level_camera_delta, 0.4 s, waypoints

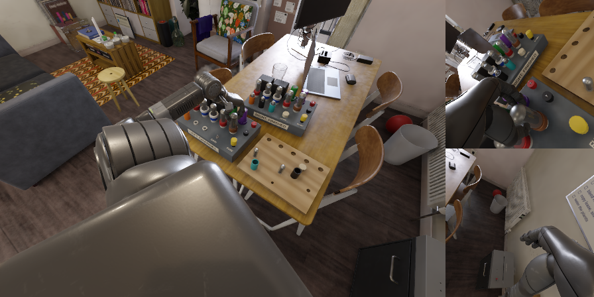R 597 116 33, 0 100 0, 85 0 53, 96, tips 15 -12 123, 21 106 124, 4 106 125, -13 107 122, -28 104 102. L 47 552 561, 0 100 2, -85 1 -53, 27, tips 14 -26 124, 24 -68 125, 6 -68 125, -10 -43 55, -22 -42 51. Base. Head 58 54. Camera 1452, 0 81 58, 100 0 0

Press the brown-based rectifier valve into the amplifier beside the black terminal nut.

R500500504500500500500 L500500500500500500506t500504500i500497500m500497500r500500500l500501501 B500500500
